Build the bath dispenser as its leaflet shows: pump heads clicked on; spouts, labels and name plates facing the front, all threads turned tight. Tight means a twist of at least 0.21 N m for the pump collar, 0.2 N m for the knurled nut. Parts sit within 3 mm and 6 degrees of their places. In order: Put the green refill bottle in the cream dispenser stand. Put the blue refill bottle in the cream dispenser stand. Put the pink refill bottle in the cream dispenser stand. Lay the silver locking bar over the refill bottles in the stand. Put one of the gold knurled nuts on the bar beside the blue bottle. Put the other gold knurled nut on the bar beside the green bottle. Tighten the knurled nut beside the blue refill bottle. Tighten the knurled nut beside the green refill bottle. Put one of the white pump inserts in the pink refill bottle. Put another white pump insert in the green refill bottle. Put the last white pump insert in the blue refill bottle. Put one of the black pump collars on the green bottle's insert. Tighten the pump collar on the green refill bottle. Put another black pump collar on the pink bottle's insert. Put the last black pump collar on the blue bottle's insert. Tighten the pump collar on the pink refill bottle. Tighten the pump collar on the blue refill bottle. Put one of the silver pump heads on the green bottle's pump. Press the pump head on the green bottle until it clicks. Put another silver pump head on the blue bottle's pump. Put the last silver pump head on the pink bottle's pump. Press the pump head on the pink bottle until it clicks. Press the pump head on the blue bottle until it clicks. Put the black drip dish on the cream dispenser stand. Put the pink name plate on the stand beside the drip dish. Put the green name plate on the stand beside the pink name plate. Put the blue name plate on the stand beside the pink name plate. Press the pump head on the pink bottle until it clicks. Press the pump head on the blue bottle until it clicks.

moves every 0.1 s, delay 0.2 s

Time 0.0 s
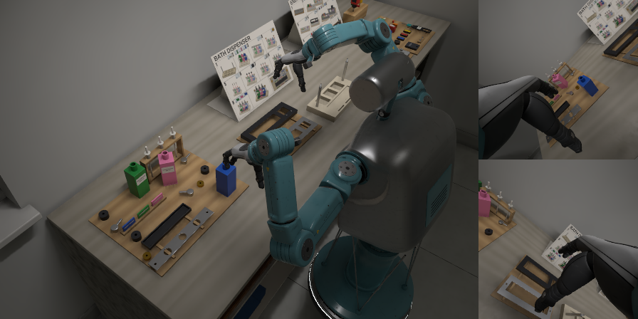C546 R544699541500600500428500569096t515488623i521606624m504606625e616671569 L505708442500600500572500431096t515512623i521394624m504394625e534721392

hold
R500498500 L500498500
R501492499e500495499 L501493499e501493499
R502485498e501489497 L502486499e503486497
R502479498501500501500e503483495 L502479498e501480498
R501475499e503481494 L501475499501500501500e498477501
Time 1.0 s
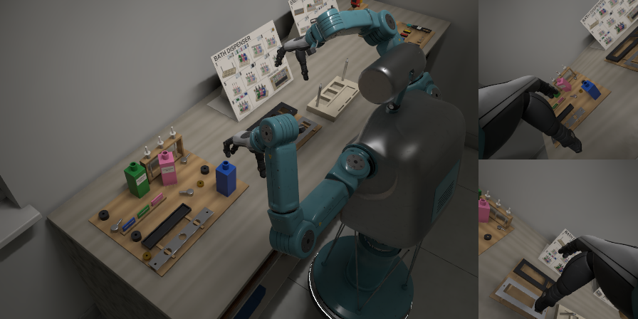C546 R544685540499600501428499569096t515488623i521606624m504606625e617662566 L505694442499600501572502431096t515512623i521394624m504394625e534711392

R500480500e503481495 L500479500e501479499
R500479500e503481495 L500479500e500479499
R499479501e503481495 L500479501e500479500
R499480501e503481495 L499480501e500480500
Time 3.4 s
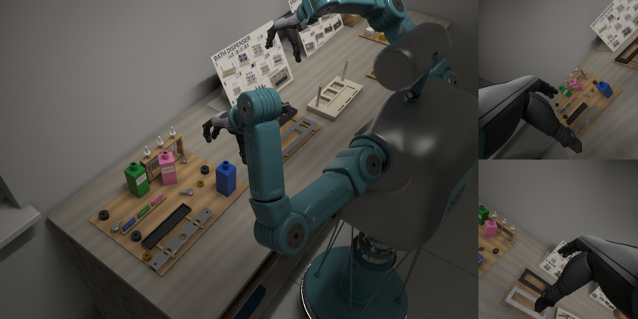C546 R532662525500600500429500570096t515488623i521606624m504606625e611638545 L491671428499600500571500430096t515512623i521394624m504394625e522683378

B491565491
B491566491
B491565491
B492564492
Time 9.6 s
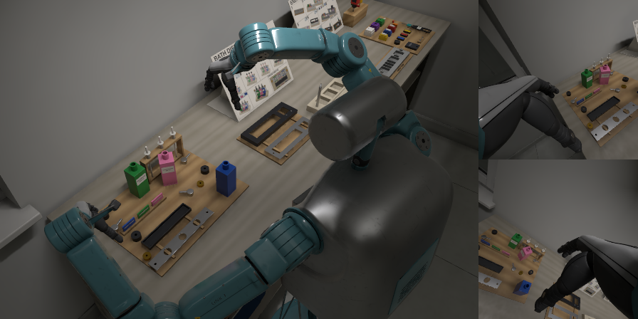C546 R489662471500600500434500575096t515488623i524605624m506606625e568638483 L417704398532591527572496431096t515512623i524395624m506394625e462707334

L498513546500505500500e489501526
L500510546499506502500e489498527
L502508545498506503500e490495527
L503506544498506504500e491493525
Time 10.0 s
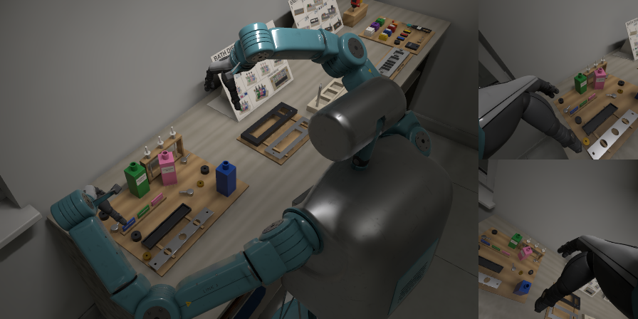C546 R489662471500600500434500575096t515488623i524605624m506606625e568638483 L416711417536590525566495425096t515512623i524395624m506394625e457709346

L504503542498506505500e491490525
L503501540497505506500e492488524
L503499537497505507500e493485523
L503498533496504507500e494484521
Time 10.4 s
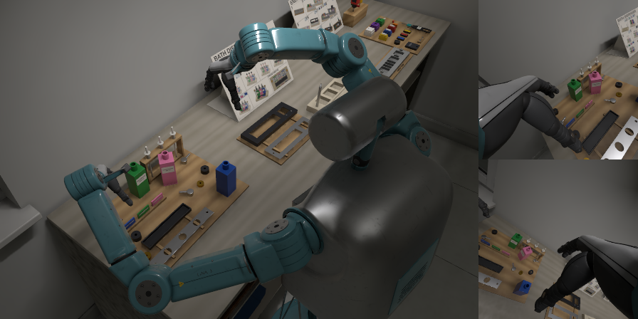C546 R489662471500600500434500575096t515488623i524605624m506606625e568638483 L417714435533592519559495420096t515512623i524395624m506394625e453706358

L503496529496504508500e495483519
L502495527496504508500e497484518
L501494523496503509500e498484515
L500494520496502509500e499484512
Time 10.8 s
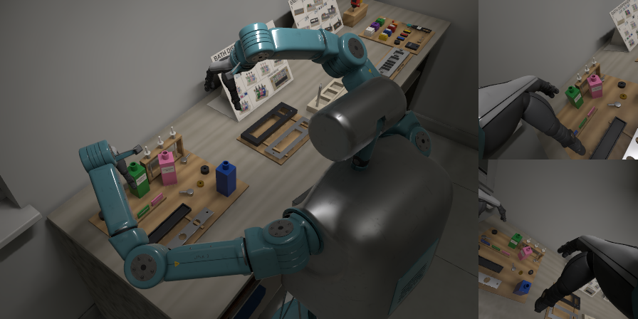C546 R489662471500600500434500575096t515488623i524605624m506606625e568639483 L418713450524596511554496416096t515512623i524395624m506394625e450699367

L499494517497502508500e499484511
L499494514497502507500e499484511
L498494511497501507500e500487508
L498494509498501506500e500489507
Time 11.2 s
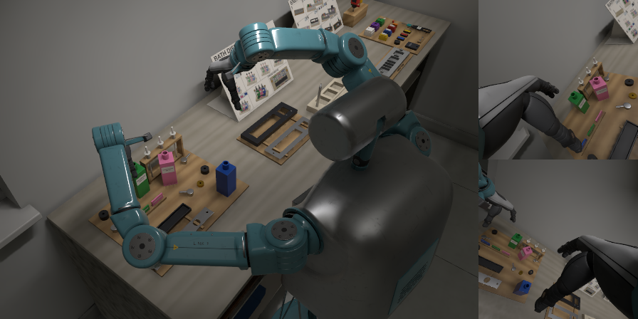C546 R489662471500600500434500575096t515488623i524605624m506606625e568638483 L418711458512599505551498414096t515512623i524395624m506394625e449692374

L498495507498501505500e501491504
L498496505498500504500e501492503
L499497503499500503500
L499498502
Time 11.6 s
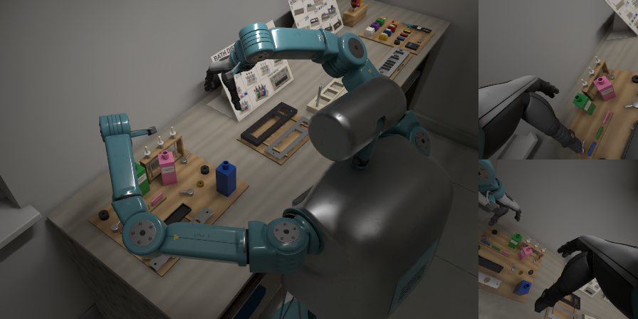C546 R489662471500600500434500575096t515488623i524605624m506606625e568638483 L417709462503600501549499413096t515512623i524395624m506394625e449687377

hold
hold
hold
R500509502500497500500t500503501i500493501m500496500e505500507 L500503503t500497501i500507501m500504500
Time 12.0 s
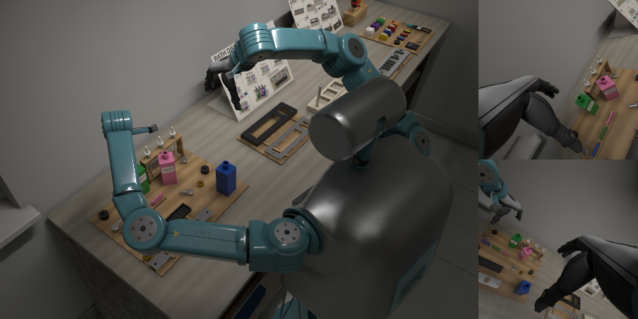C546 R489662471500600500434500575096t515488623i524605624m506606625e568638483 L416708463500600500550500413096t515512623i524395624m506394625e449685378

R500519505500493500500t500509501i500487501m500491500e509501514 L499507507t500491501i500512501m500509500
R500526508500490500500t500511501i500486501m500488500e509506521 L498509509t500489501i500514501m500512500
R500530509500489500500t500512500i500488500m500488500 L497509509t500488500i500512500m500512500
R500533508500488500500t500511500i500489500m500488500 L497510511500501501500t500489500i500511500m500512500
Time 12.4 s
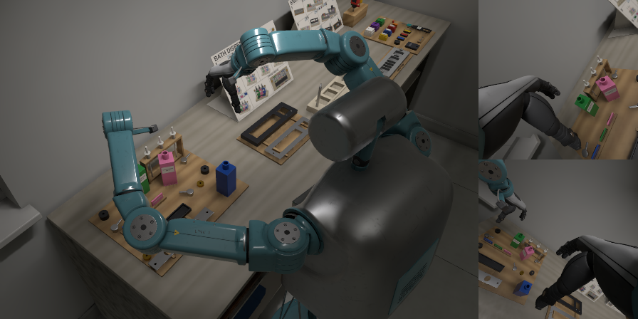C546 R489667472500600500429500571090t515494624i524595626m506600625e569639486 L416709465501600500549500413089t515506624i524404626m506400625e450686379

R500535509500487500500t500512500i500489500m500488500 L497512513t500488500i500511500m500512500
R500536510500487500500t500514500i500489500m500488500 L497514514t500486500i500511500m500512500
R500536510500487500500t500512500i500488500m500488500 L497515514t500488500i500512500m500512500
R500536509499486500500t500511500i500495500m500488500 L496515514t500489500i500505500m500512500
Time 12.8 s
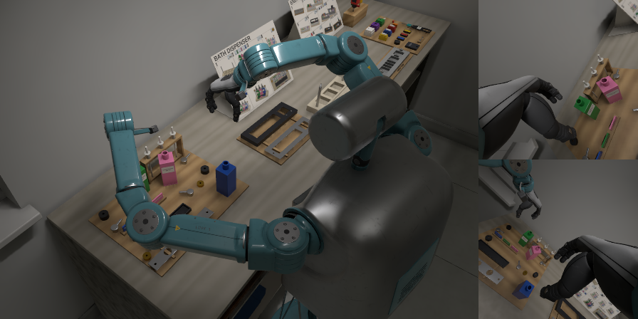C546 R489681476500600500417500556061t515508624i524582626m506585625e573645497 L415714470500600500549500413061t515492624i524418626m506415625e450687383

R500536509499486500500t500508500i500495500m500495500 L496514514t500492500i500505500m500505500
R500537510500487500500t500502500m500495500 L497515515t500498500m500505500
R500536510500487500500t500503500 L497516514t500497500
R500536509500487500500i500497499m500497499 L496517514i500503499m500503499
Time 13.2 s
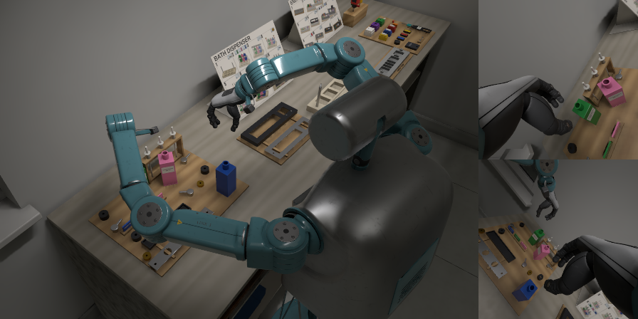C546 R489697480500600500408500539038t515520624i524573626m506574625e575655506 L413720476500600500549500413038t515480624i524427626m506426625e451689389

R500536509500487500500t501512498i499494499m500494499 L496516514t501488498i499507499m500506499
R500537509500487500500t500502500i500499500m500499500 L497517513t500498500i500501500m500501500
R500537509500487500500t500499500i500502500m500501500 L498517511500501500500t500501500i500498500m500499500
R499536508500486500500 L498517510m500497501
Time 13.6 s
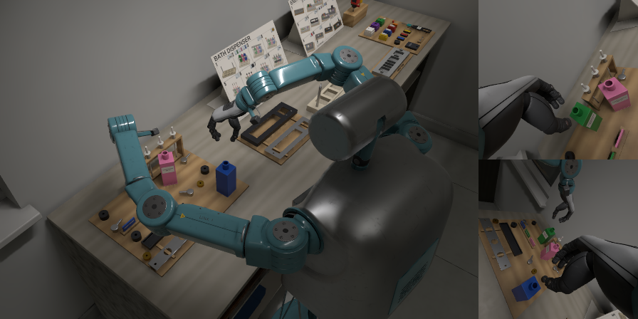C546 R489712484500600500402500520028t516526624i523568625m506569625e578665513 L412727482500600500549500413027t516474624i523432625m506431625e453692396

R499535508500487500500i500502500m500502500 L497515509i500498500
R500534507500488500500 L498514507
R500532506500489500500 L499512504
R500528504500492501500 L499512502
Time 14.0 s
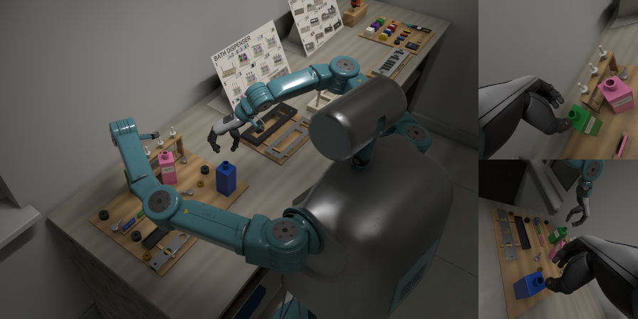C546 R489728488500600500400500500034t515523624i524571625m506571625e580676517 L411734486500600500548500412033t515477624i524429625m506429626e456694402

R500523503500495501500 L500511501500500501500
R501514501500497500500 L500507501
hold
R500500500
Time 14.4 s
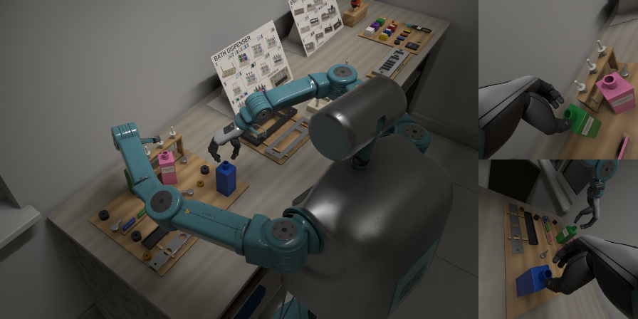C546 R489739489500600500401500489034t515523624i524571625m506571625e581684518 L411739487499600500548500412034t515477624i524429625m506429626e457696403

hold
R500501500e500496500 L500501500
R500507499 L500507500
R500513499 L500514499
R500517500 L500517500500499499500
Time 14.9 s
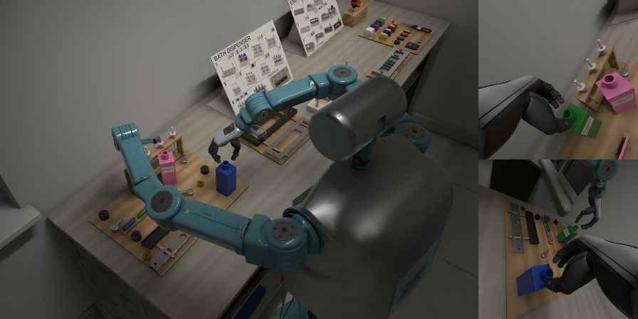C546 R489740489500600500401500489034t515523624i524571625m506571625e581684518 L411740487499600500548500412034t515477624i524429625m506429626e457697403

R500516500 L500516500
R500510500 L500510500500500500500
hold
L500500500
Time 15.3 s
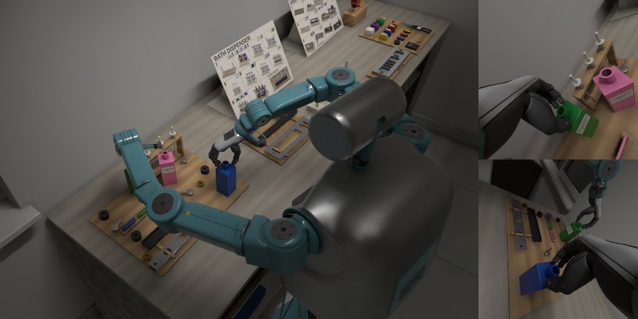C546 R489746489500600500401500489034t515523624i524571625m506571625e580687518 L411746487500600500549500413034t515477624i524429625m506429626e457700404

hold
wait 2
Rt500506500i500495500m500495500 Lt500494500i500505500m500506500
Rt500511500i500490500m500490500 Lt500489500i500510500m500511500
Rt500503500i500499500m500499500 Lt500497500i500501500m500502499
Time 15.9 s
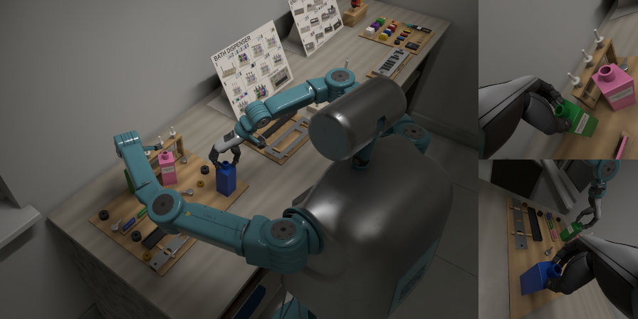C546 R489747489500600500401500489034t515523624i524571625m506571625e580688518 L411747487500600500548500413034t515477624i524429625m506429626e457700403

Rt500507498i500497499m500497499 Lt500492498i500503499m500504498
Rt500502500i500497500m500497500 Lt500501500i500503500m500501500
Ri500496500m500496500 Lt500498500i500502500m500503500
Rt500496501i500497501m500496501 Lt500493498i499504499m500504499
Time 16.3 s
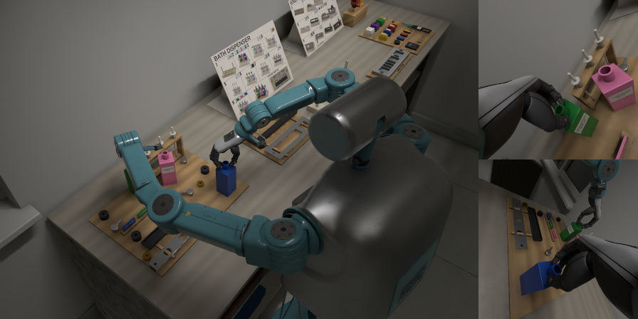C546 R489747489500600500401500489021t515531624i524566625m506566625e580688518 L411747487500600500548500413020t515469624i524434625m506435625e457700403

Rt500503499i500500499m500500499 Lt501485495i499505498m500506497
Rt501510497i499498499m500498499
Rt501516495i499495498m500496498 Lt501487496i499506498m500507497
R500493501499501500500m500495498 L500493500m500507498
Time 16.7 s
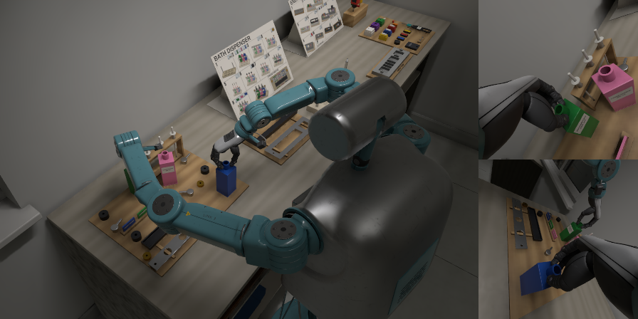C546 R489747489500600500401500489019t515530624i524563625m506563625e580688518 L411747487500600500548500413016t515468623i523436625m506437625e457700403

R502480503499503500500i499492498m500493497 L500480500e497487499
R507468511500507500500 L500465500
R515462522500513500500 L500455500
R521460531500516500500 L504449500
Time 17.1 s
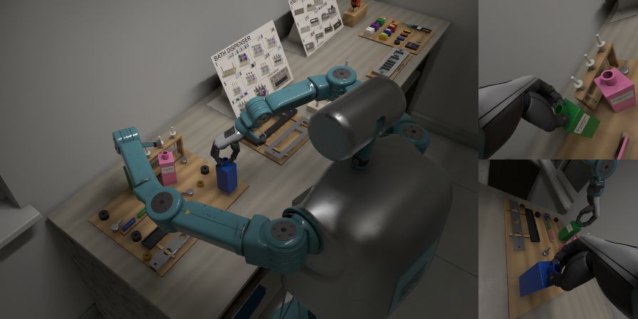C546 R490741490500600500400500492016t515533623i524564625m506564625e581686518 L411741487500600500548500413016t515467623i523436625m506437625e457698403

R523461534500517500500 L510448500
R524463535500518499500 L517450499
R524464535500518499500 L526455499
R524464536500517500500 L534460500e497481491
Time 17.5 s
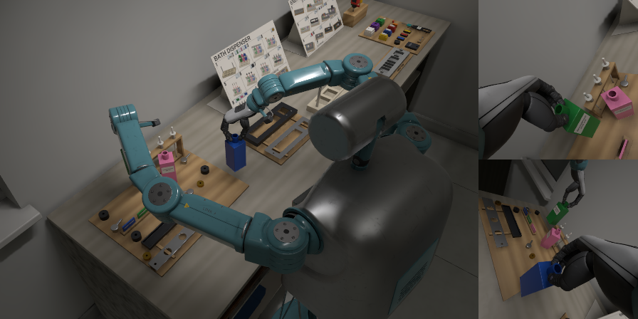C546 R499725503500600500401500516016t515533623i524563625m506563625e591677522 L413720487500600500548500413016t515467623i523436625m506437625e456688403

R525465537500517500500 L541466499500499499500
R525465537500517499500 L545471499
R524465537500517499500 L547477499
R522469533500516500500e516483497 L544482499
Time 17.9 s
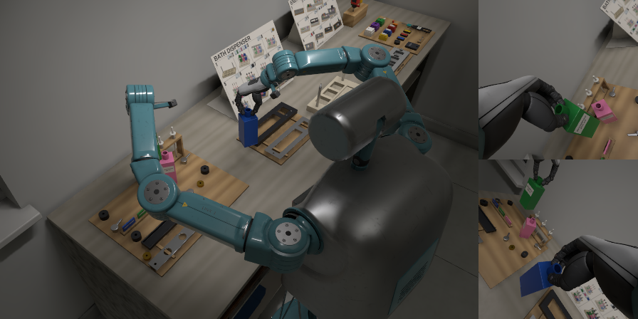C546 R510710519500600499409500541016t515533623i524563625m506563625e603670523 L429704487500600500549500413016t515467623i523436625m506437625e455681399

R519475528501513500500e513486497 L537488499
R512483518501509500500 L525493499
R505493508 L511497500
hold
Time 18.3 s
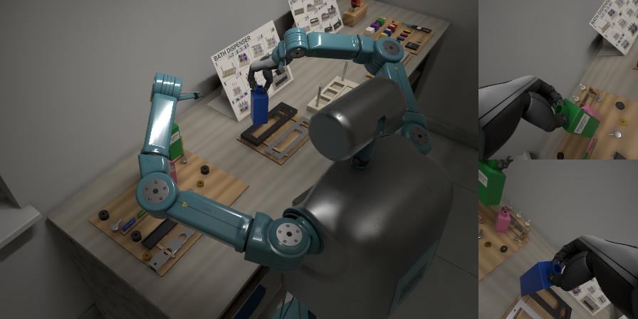C546 R519698532500600500419500559016t515533623i524563625m506563624e610663522 L446697486500600500549500413016t515467623i523436625m506437625e454678398

hold
R500500500
B500498500
Lt501488497i500506499m500508497 B502493498
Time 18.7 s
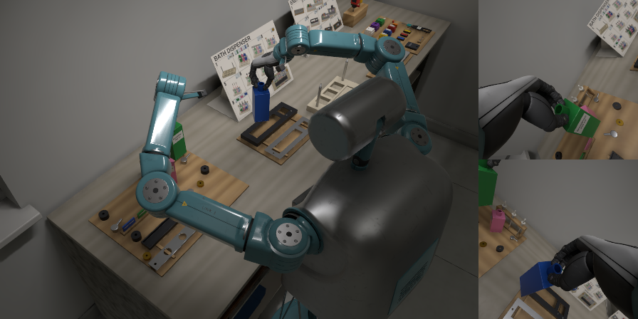C546 R519697533500600500421500561016t515533623i524563625m506563624e611663522 L447697486500600500549500413016t515467623i523436625m506437625e455678398

B503485497
B505477495
B506470493
B507463491
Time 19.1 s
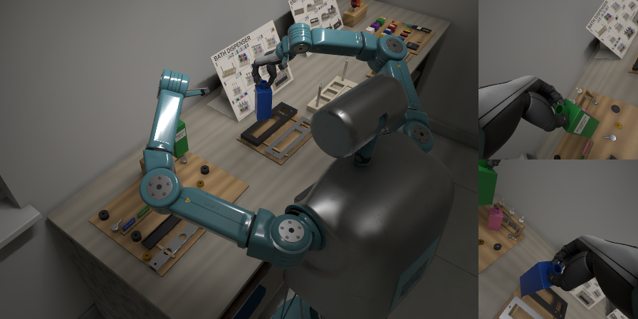C546 R523697536500600500421500561016t515533623i524563625m506563624e613663525 L450697490501600500549500413016t515468624i524437625m507437625e457678401

B509457490
B510451489
L501500501 B511446488
B512441487
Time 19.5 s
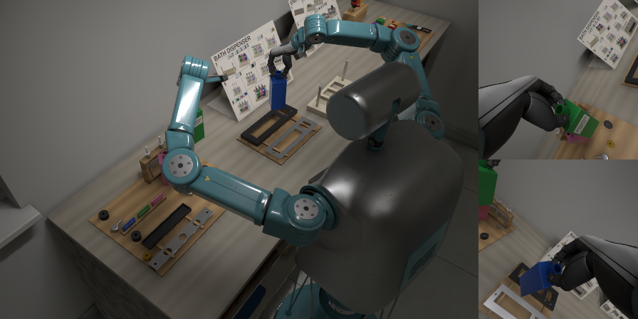C546 R538697552500600500423500563016t515533623i524563625m506563624e627663537 L464697508500600500546500411016t515468624i524437625m507438625e467678417

B512438486
B513435486
B513433485
B513432485
